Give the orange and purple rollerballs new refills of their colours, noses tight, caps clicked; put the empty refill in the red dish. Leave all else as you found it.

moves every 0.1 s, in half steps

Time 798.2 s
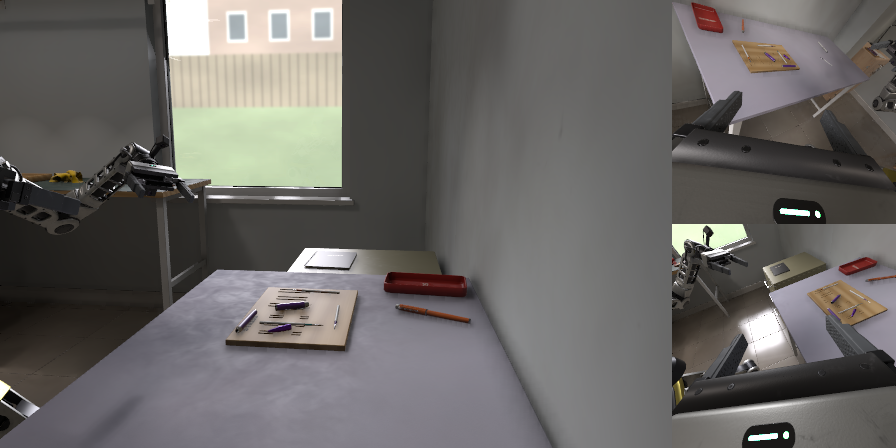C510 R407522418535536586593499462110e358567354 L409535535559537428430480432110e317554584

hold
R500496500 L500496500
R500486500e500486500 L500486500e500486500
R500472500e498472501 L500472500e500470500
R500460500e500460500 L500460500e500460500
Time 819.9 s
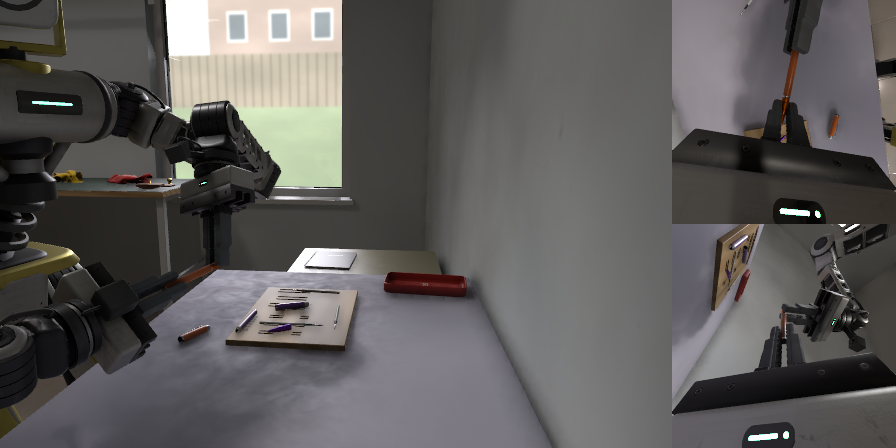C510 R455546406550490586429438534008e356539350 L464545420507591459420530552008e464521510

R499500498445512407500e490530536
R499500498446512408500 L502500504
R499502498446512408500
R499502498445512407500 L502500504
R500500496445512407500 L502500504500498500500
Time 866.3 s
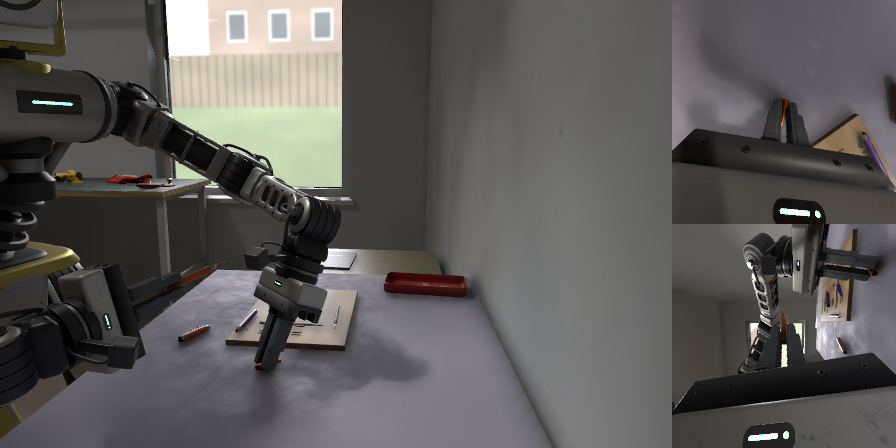C510 R455546405551490585521598499008e355552367 L479580415467591476441500581008e462520490

hold
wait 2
R500500500479504466500 L500482500
R500500500459508431500 L501462502500498496500
R500500500450508417500 L507444514499490487500
R500500500450508417500 L511438532497484479500e516492572
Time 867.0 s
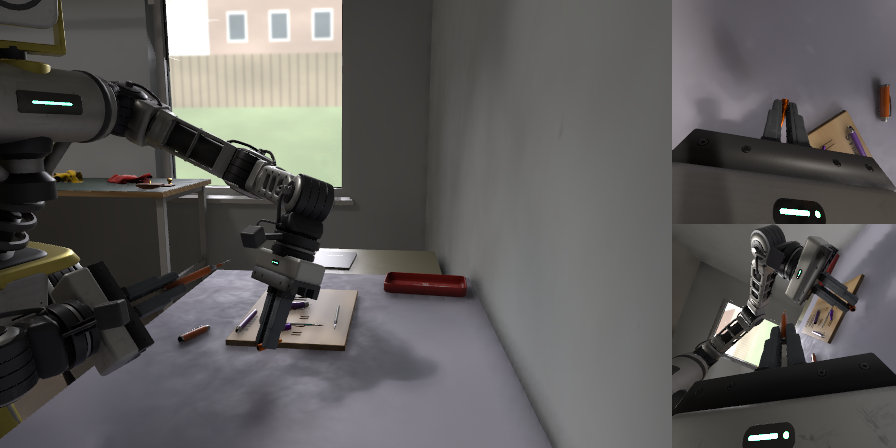C510 R455546405551491586562573471008e356554371 L480571418474593474437504578008e464518495

R500500500452510417500 L511442546497482475500
R500500500451510415500 L506448550496480473500
R500500500449510416500 L502446556493480477500
R501500502449510416500e509512529 L496440562492480479500
R501500502450510417500 L483432557492480488500
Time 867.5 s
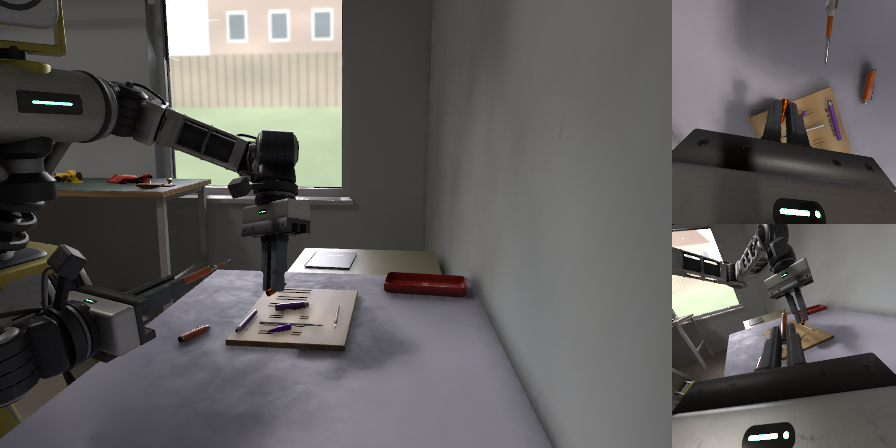C510 R455546405551490585585490448008e358557379 L481555433501594466427524564008e465515519

R500500500450510417500 L469428543491482495500
R500498500449508416500 L455438512491482500500
R500500500449508416500 L448452483491484500500
R500500500452510417500 L458474467495490498500
R500500500452510417500e509506524 L473492466497494499500
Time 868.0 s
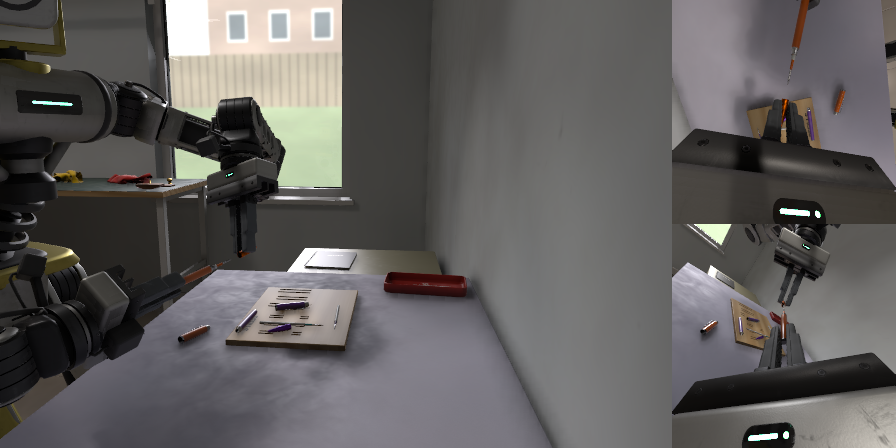C510 R455546405551490585541415465008e360559384 L470543432508591460419529551008e466512524

R500500500449510416500 L488502479
R500500500452508421500 L497502493
R500500500471504452500
R500500500490502483500
R500500500
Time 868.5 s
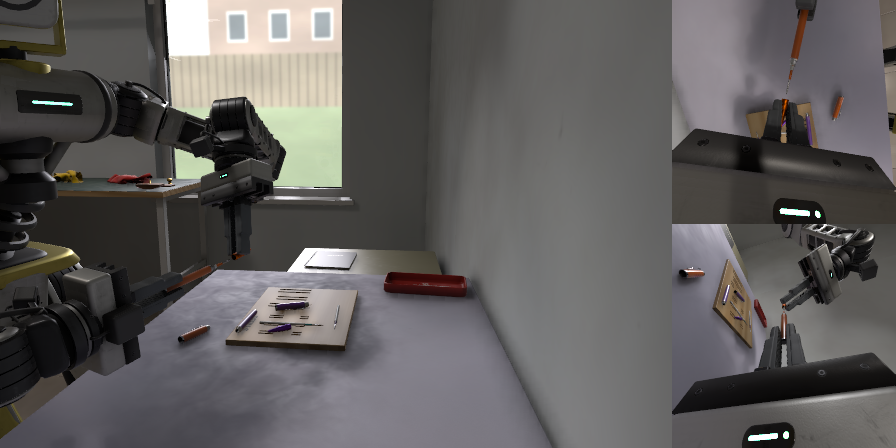C510 R455546405551490586497400491008e361560387 L469543430508591460419529551008e466513522

hold
hold
hold
L497502493
L495502485
L491502482
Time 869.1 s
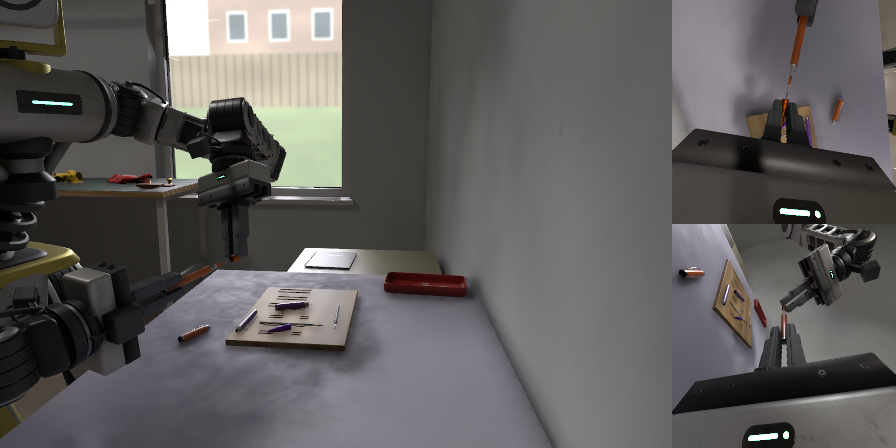C510 R455546405551490586497401491008e361560387 L468543428508591460419529551008e466513520

L491502485
L491502485497500499500
L493502486
L495502489
L496502491
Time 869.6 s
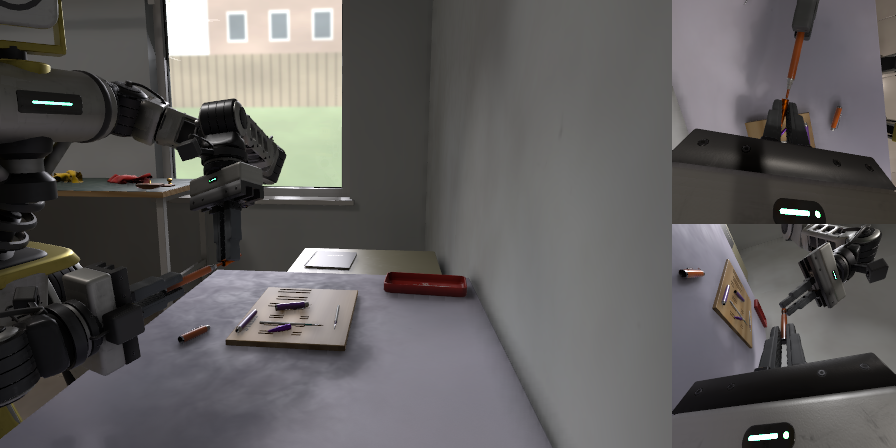C510 R455546405551490586497401491008e361560387 L466544425508591459419530551008e466514516

hold
L496500497
L496500497
L496498497
L499498498
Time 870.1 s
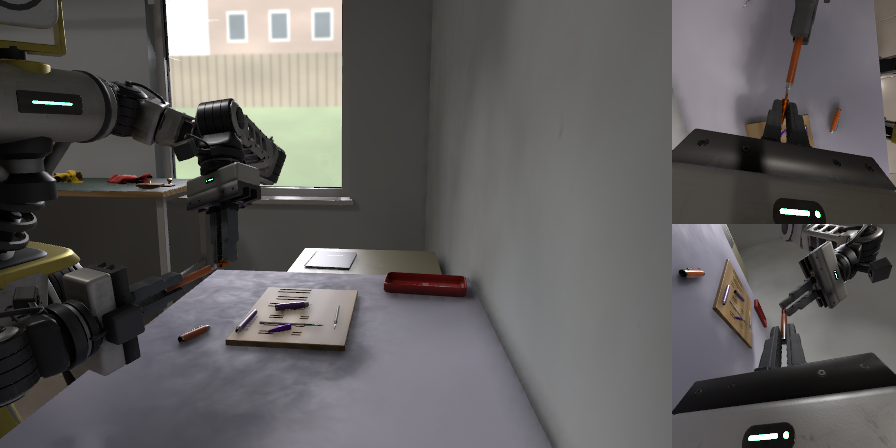C510 R455546405551490586497401491008e361560387 L466544424508591459419530550008e466514515

hold
hold
L498500496
L497500493
L496502491
L498502492
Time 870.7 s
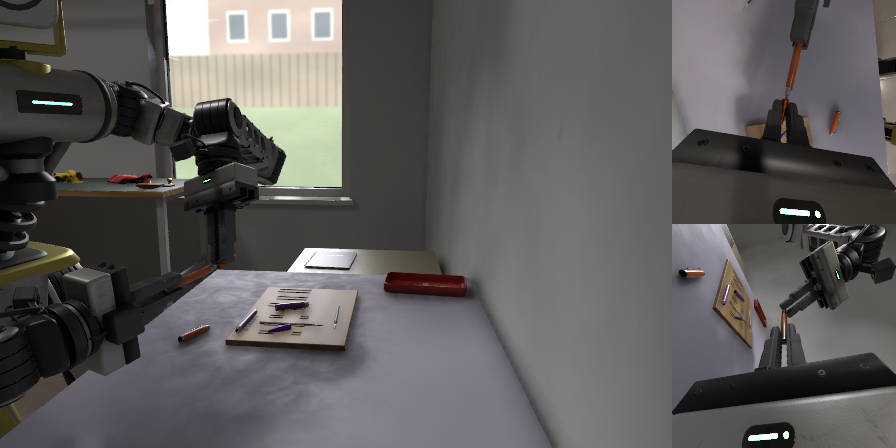C510 R455546405551490586497401491008e361560387 L465544422508591459419530551008e467514514

L497500493
L497500495
L496500495
L496502495
L494502496
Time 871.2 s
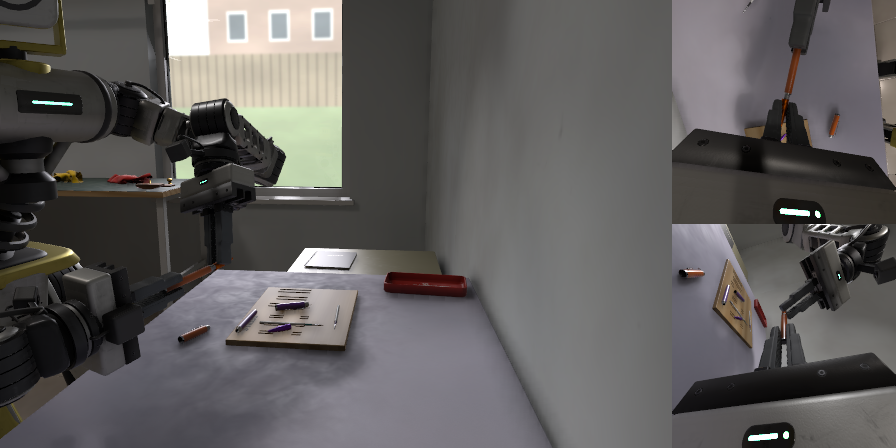C510 R455546405551490586497400491008e361560387 L464544421509591459419530550008e467514512

hold
L494500496
hold
hold
hold
L497498499
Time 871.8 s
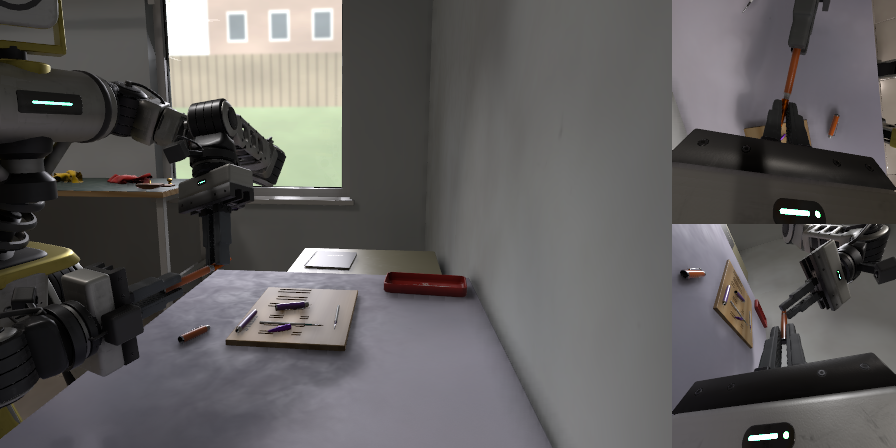C510 R454546405550490586497400491008e361560387 L464544421509591460419530550008e467514512

L498496501
L500502500
L502506499
L500500500
L498494501
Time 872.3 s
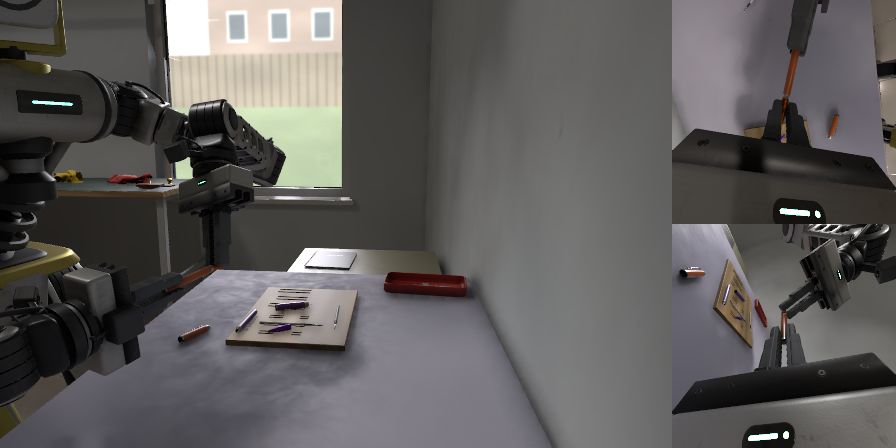C510 R455546405551490586497400491008e361560387 L463544421508591459419530550008e467514512

L500498500
L504506498
L502502499
L498494501
L500498500
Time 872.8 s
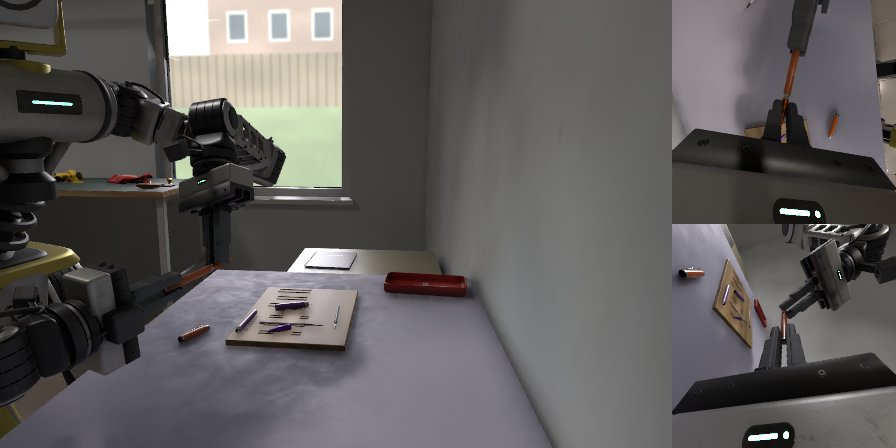C510 R455545405551490586497401490008e361560387 L464544421508591459419530550008e467514512

L504506498
L502502499
L500492500
L502498499
L504506498
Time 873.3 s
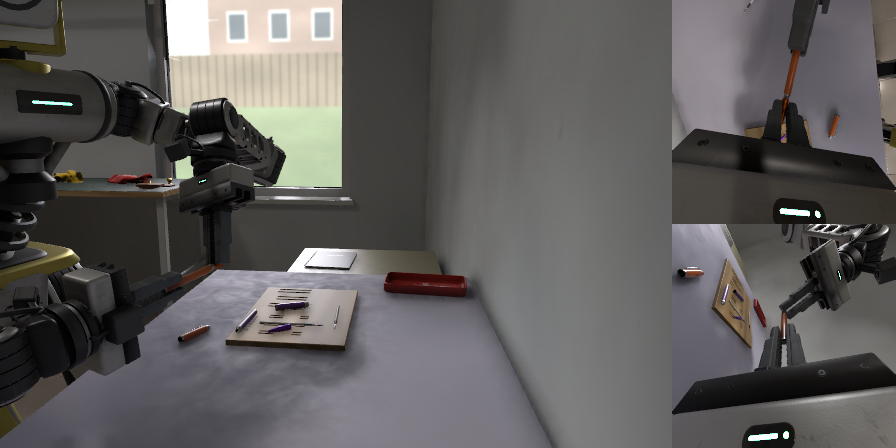C510 R455546405551490585497401490008e361560388 L464544420508591459419530551008e467514512

L502502499500500500500
R498498501505498506500 L500492500
R498498501525494539500 L500496500
R500502500544490574500e497498488 L500506500
R500502500554488592500 L499506498
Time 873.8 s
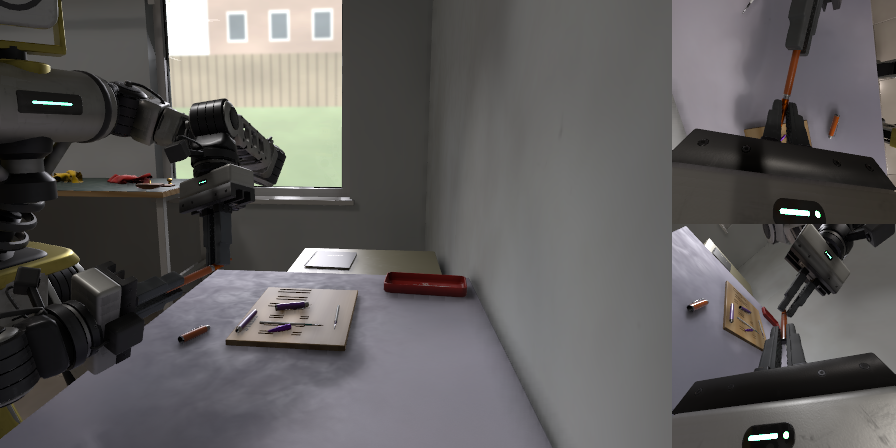C510 R455546405551490585534411470008e361560386 L464544420508591459419530551008e467514512

R500500500556488595500 L496500497
R498498501556488595500 L496500495
R501500502558490594500
R501500502559490596500
R501500502553490590500e493494481
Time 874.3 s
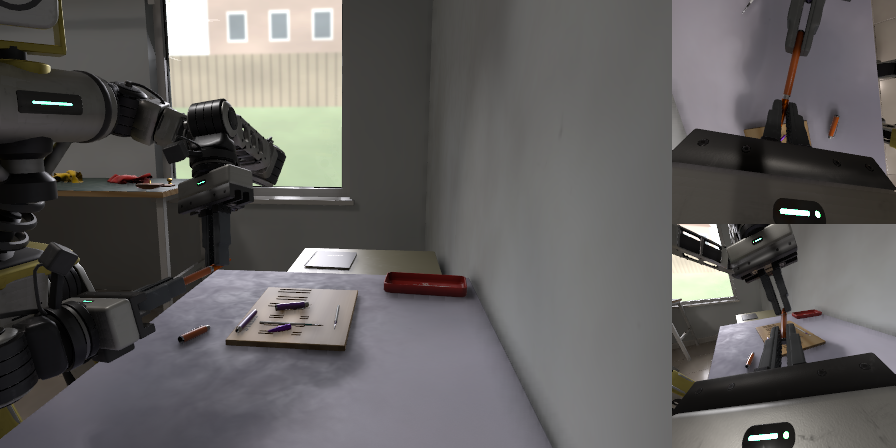C510 R455546405551490585585493448008e358558379 L464544420508591460419530551008e467514511

R501498502533492555500 L498500501
L500498504
R501500502502500504500 L503498507
L505500506
R500500500
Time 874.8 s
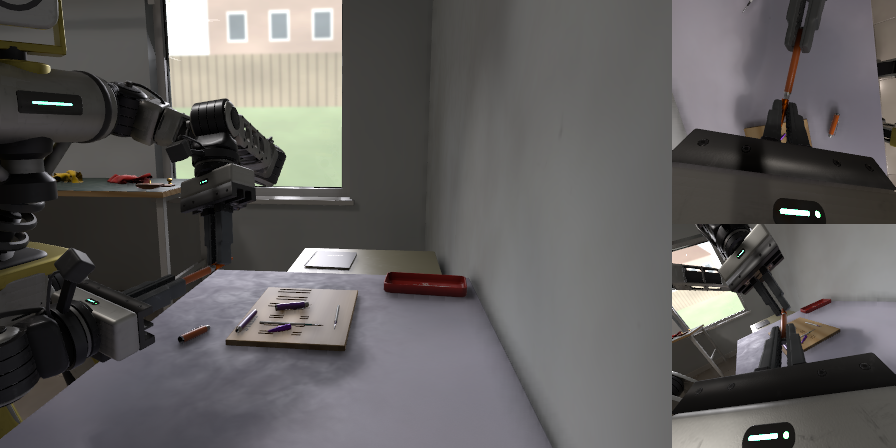C510 R455546405551490586586512450008e358557378 L464544421508591459419530551008e467514512

hold
hold
R500500500477504460500 L501500502
R500500500454508420500
R500500500444510405500
R500500500444512405500
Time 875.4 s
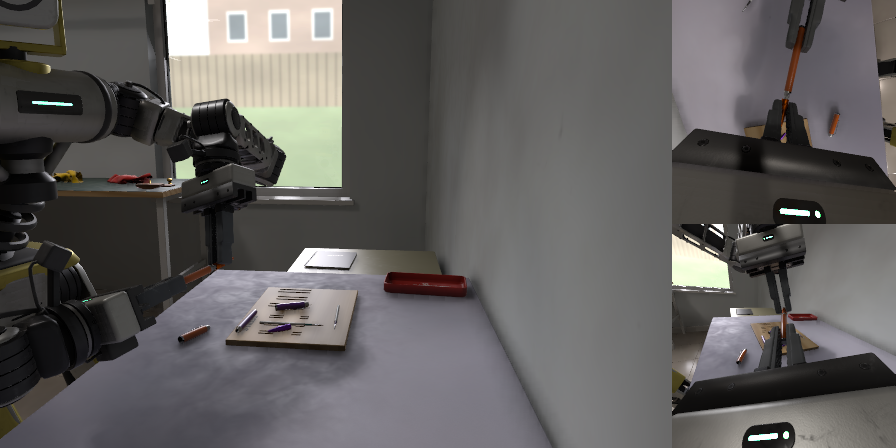C510 R455546405550490586577459450008e359558381 L464544421508591459419530551008e467514513

R500500500444512405500
R498500501441510404500e510506526
R500500500441510404500
R500500500447510410500
R500500500467506445500 L499498498
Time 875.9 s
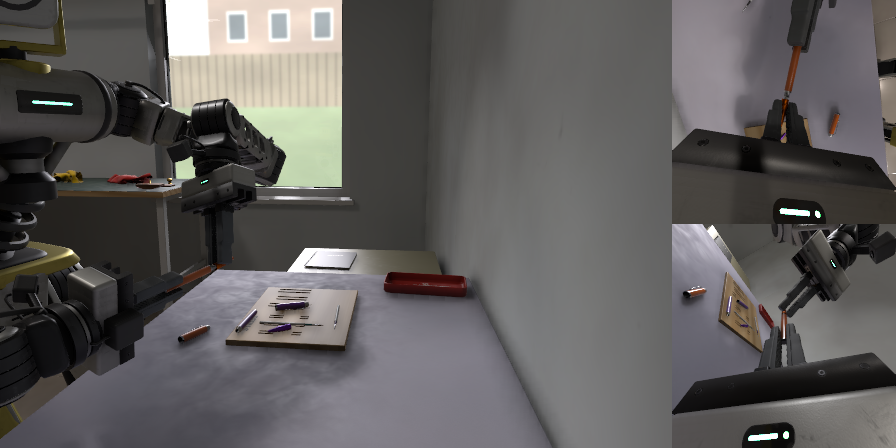C510 R454546405551490586506401485008e361560387 L464544421508591459419530551008e467514513

R500500500489502481500 L498498496
R500500500498500496500 L497498495
L496500495
hold
hold
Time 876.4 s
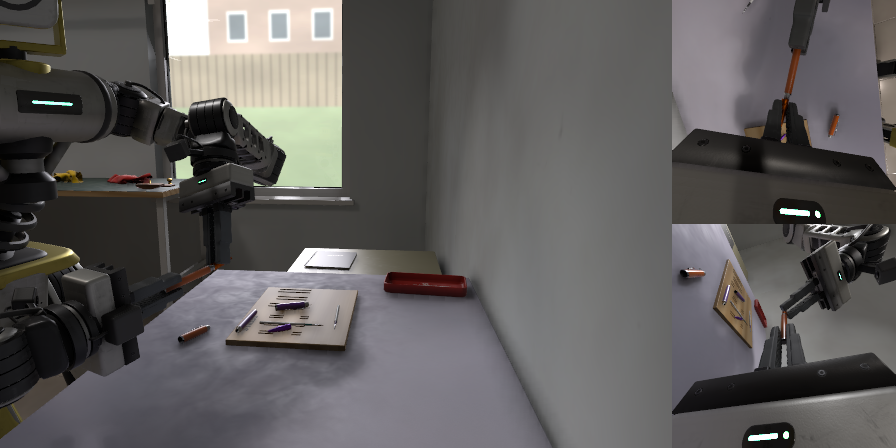C510 R454546405550490586497401491008e361560388 L464544421508591460419530551008e467514512

hold
L501498497
hold
L498500501
L495502503
L500502500
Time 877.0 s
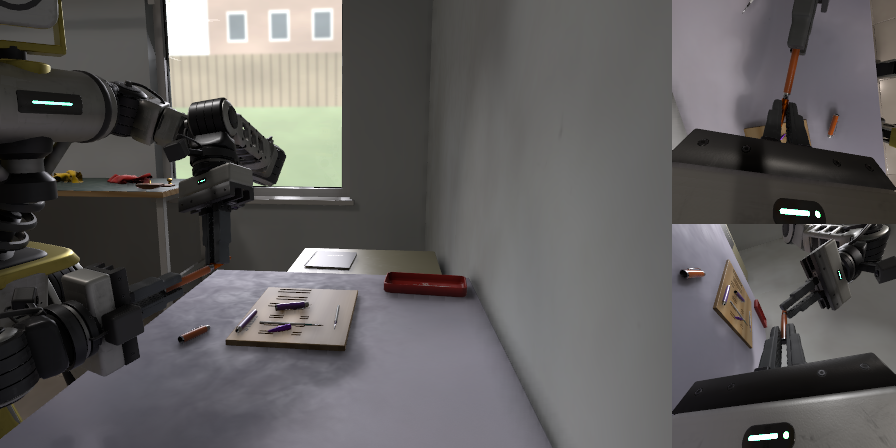C510 R454546405550490586497401491008e361560388 L463544421508591459419530551008e467514512

L506500495
L502500499
L495502503
L500502500
L506500495
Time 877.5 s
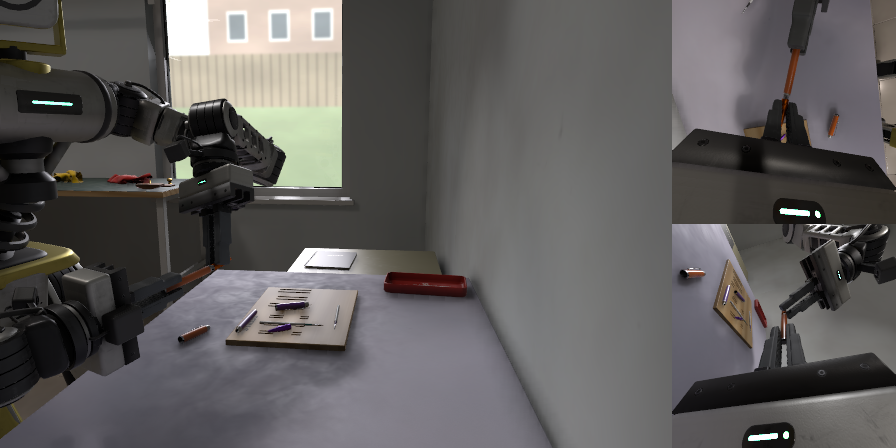C510 R455546405551490586497400491008e361560388 L464544420508591459419530551008e467514512

L502500499
L495502504
L501502502
L507500497
L502502499
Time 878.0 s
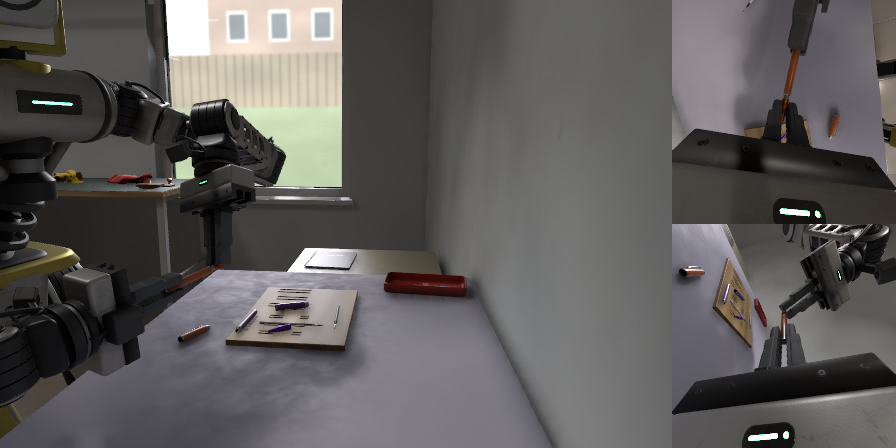C510 R455546405551490585497400491008e361560388 L464544420508591459419529551008e467514512

L495504504
L500502500
R502498499505500506500 L506500495
R500498500525496539500 L503500496
R499498503546490574500 L496500502
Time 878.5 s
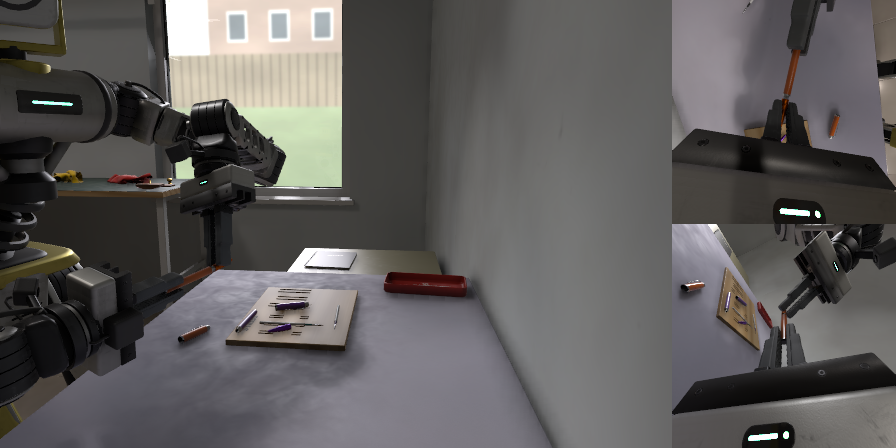C510 R455546405551490585517404479008e361560387 L464544420508591459419530551008e467514512

R499498503556488591500e495496485 L496502500
R500500500558488594500 L497500495
R500500500558490594500
R500500500559490596500 L499500498500500500500
R501500502557488597500
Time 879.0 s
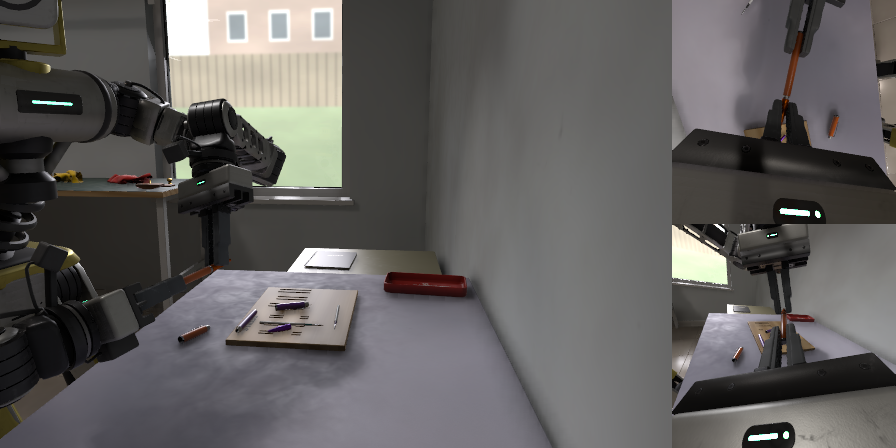C510 R455546405551490585581473448008e359558381 L463544420508591460419530551008e467514511

R501500502553490590500e493494481
R498500501533494555500 L501500502
R498500501511498519500 L503500505
R500500500 L505500506
L506500508
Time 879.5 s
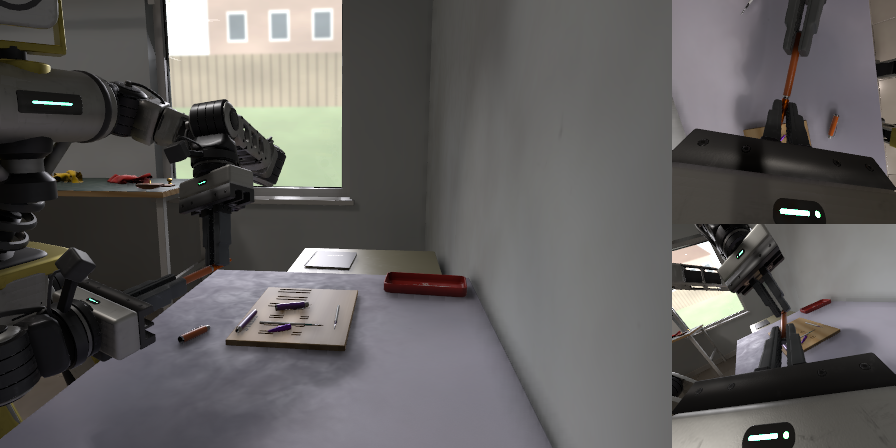C510 R455546406551490585586512450008e358557378 L464544420508591459419530551008e467514512

hold
hold
hold
L504500505502500499512
hold
hold
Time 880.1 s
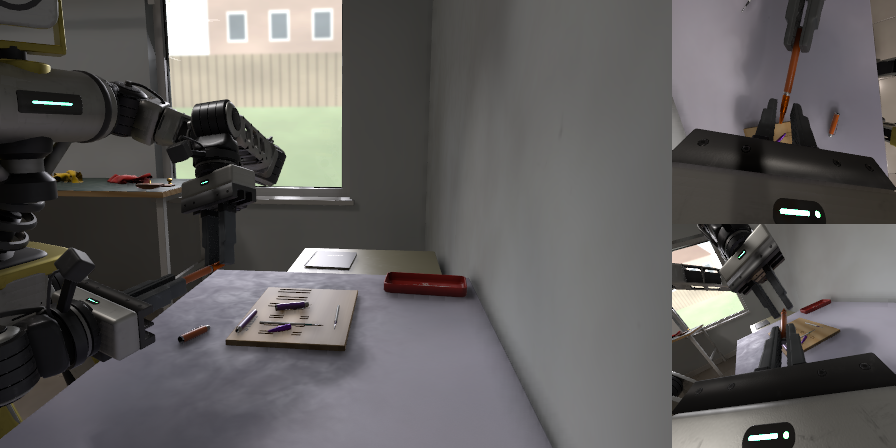C510 R455546405551490586586512450008e358557378 L464544421508591459419530551020e467514513

R499500498500500500500
R500500500488502479500
R500500500466506441500 L501504497
R500500500448510414500 L500506496
R501500502444512405500 L500508496
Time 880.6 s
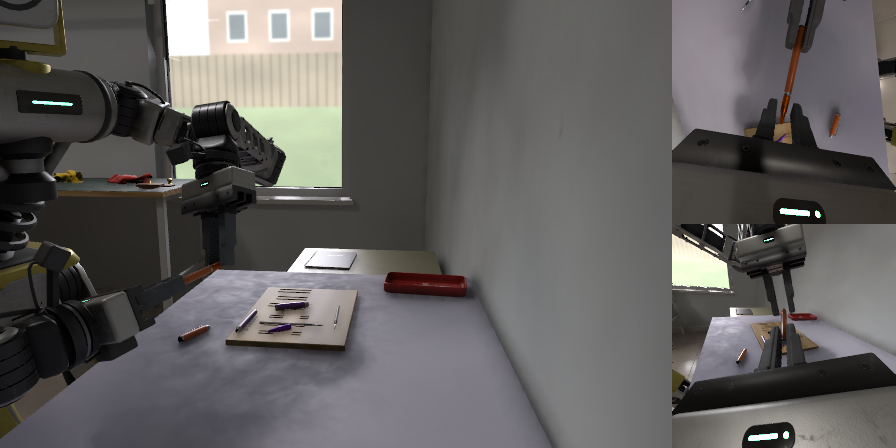C510 R455546405551490585576459450008e358558381 L464545421508591460419530551020e467514512

R501500502444510405500 L500506496
R500500500442510406500 L500506496
R501500497441512404500e512506525 L500506496500498500500
R500498500443510403500
R501498502456508426500
